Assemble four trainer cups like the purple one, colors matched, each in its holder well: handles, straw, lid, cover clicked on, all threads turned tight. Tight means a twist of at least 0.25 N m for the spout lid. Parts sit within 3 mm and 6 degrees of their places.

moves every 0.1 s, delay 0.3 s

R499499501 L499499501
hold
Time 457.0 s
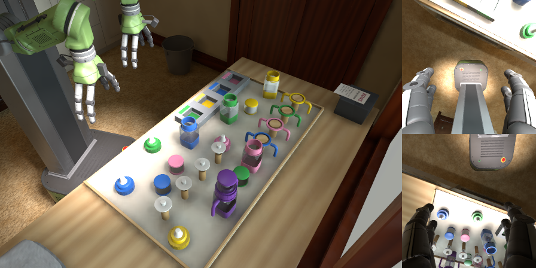C546 R427641413500600500527500596126t518426647i518574647m482574647r482426647e361603443 L446641481500600500473500404126t518574647i518426647m482426647r482574647e391596533

Re502506499 Le500499500
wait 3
L499500500
hold
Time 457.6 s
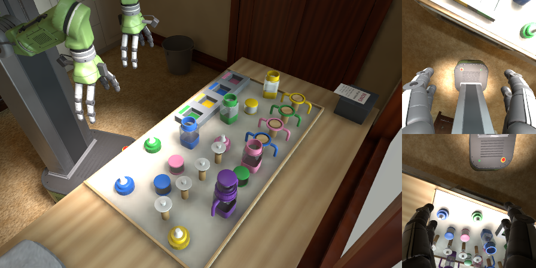C546 R427641413500600500527500596126t518426647i518574647m482574647r482426647e361605443 L446641481500600500473500404126t518574647i518426647m482426647r482574647e391596533

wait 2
B505503496
B513509488
B523516480
R504501502 B532522473
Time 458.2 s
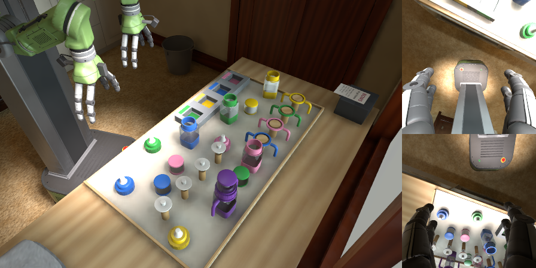C546 R427641413500600500527500596126t518426647i518574647m482574647r482426647e361605443 L446641481500600500473500404126t518574647i518426647m482426647r482574647e391596532

B540527466
B546530460
B550532456
B553534454
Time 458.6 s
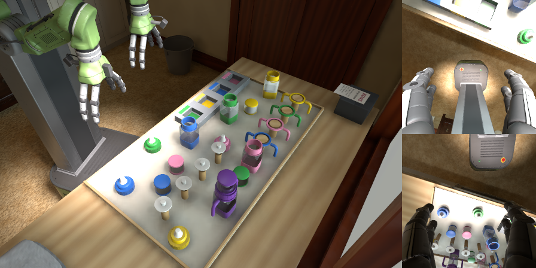C546 R435641412500600500535500594126t518426647i518574647m482574647r482426647e372605447 L459641478500600500465500406126t518574647i518426647m482426647r482574647e410596534

B555535453
B554535454
B551533456
B547531459
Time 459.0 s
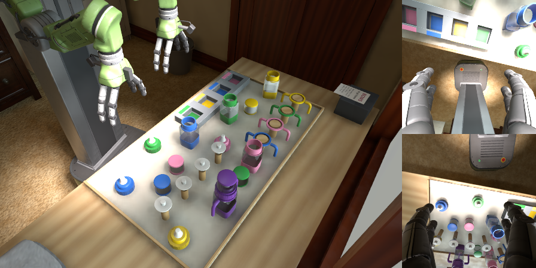C546 R449641408500600500548500588126t518426647i518574647m482574647r482426647e392605452 L482641470500600500452500412126t518574647i518426647m482426647r482574647e441596532

B542527464
B534523470
B526517477
B517511485
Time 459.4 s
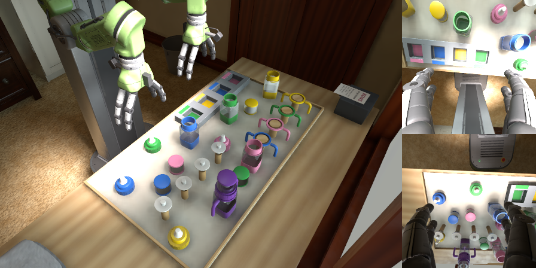C546 R461641404500600500558500582126t518426647i518574647m482574647r482426647e406605454 L501641462500600500442500418126t518574647i518426647m482426647r482574647e463596529

B507505493
hold
hold
hold
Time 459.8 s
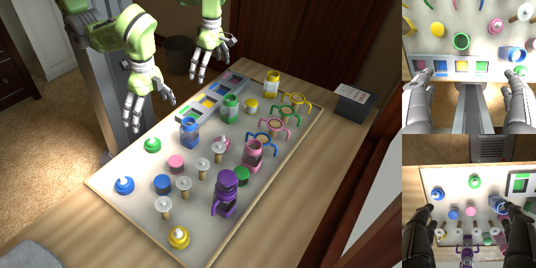C546 R466641401500600500563500578126t518426647i518574647m482574647r482426647e416605454 L510641456499600500437500422126t518574647i518426647m482426647r482574647e479596525

hold
hold
hold
hold
